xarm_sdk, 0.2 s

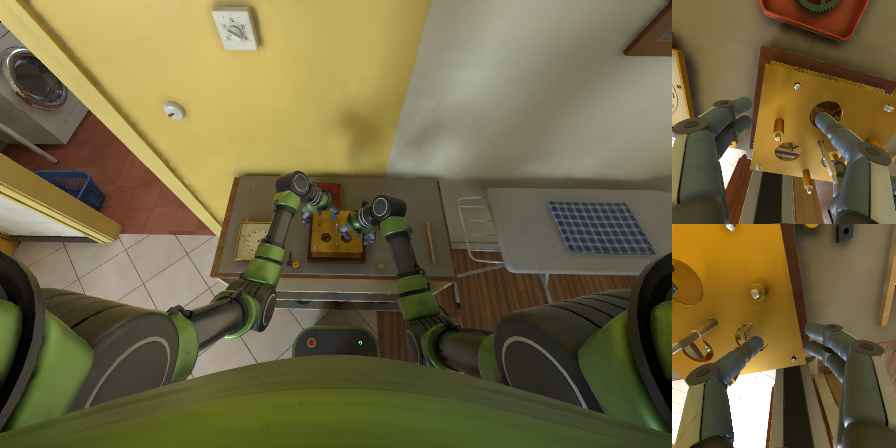R 468 -75 115, 0 0 -100, -15 -99 0, 46, tips 0 -32 145, 12 31 146, -12 32 146. L 542 57 118, 0 1 -100, 12 -99 -1, 71, tips 0 44 146, 12 -43 147, -12 -44 147. Base. Head 0 63. Camera 98 0 953, 45 0 -89, 0 -100 0
right.set_servo_cartesian([468.1, -75.5, 115.2, -179.8, 0.3, -8.8])
right.set_gripper_position(310)
right.move_thumb(0.0, -31.7, 145.0)
right.move_index(11.5, 30.9, 146.5)
right.move_middle(-11.5, 31.9, 146.2)
left.set_servo_cartesian([541.8, 57.5, 118.1, -179.7, 0.1, 7.0])
left.set_gripper_position(476)
left.move_thumb(0.0, 44.3, 145.6)
left.move_index(11.5, -42.7, 146.9)
left.move_middle(-11.5, -44.2, 147.0)
base.move(0.0, 0.0, 0.0)
head.move(0.0, 63.0)

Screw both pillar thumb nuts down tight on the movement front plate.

right.set_servo_cartesian([480.1, -82.6, 158.6, -179.8, 0.3, -13.3])
right.set_gripper_position(251)
right.move_thumb(0.0, -28.2, 145.0)
right.move_index(11.5, 26.5, 146.5)
right.move_middle(-11.5, 27.9, 146.2)
left.set_servo_cartesian([523.8, 68.3, 159.4, -179.7, 0.1, 13.5])
left.set_gripper_position(323)
left.move_thumb(0.0, 32.2, 145.6)
left.move_index(11.5, -31.3, 146.9)
left.move_middle(-11.5, -33.3, 147.0)
base.move(0.1, 0.1, 0.0)
